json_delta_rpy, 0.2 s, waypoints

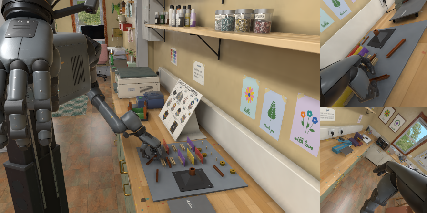R 479 -500 530, -1 0 -100, 50 -87 -1, 96, tips 17 -13 122, 29 106 123, 6 107 125, -18 107 121. L 344 251 19, -1 0 -100, -99 -15 1, 7, tips 17 -30 108, 25 -63 109, 6 -44 75, -13 -40 67. Base. Camera 740 -762 660, -31 89 -32, 94 33 0

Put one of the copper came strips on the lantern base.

{"right": {"position": {"x": -0.4, "y": 0.2, "z": -0.1}, "thumb": {"thumb_x": -0.1, "thumb_y": 0.1, "thumb_z": 0.0}}, "left": {"position": {"x": 0.0, "y": 0.5, "z": -12.7}, "rotation": {"roll": 0.0, "pitch": -0.1, "yaw": 0.0}, "thumb": {"thumb_x": 0.1, "thumb_y": -0.1, "thumb_z": 0.1}, "index": {"index_x": -0.2, "index_y": -0.3, "index_z": -0.1}, "middle": {"middle_x": 0.0, "middle_y": 0.0, "middle_z": 0.1}, "ring": {"ring_x": 0.0, "ring_y": 0.0, "ring_z": 0.3}}, "base": {"forward": 0.0, "left": 0.1, "turn_left": 0.0}}
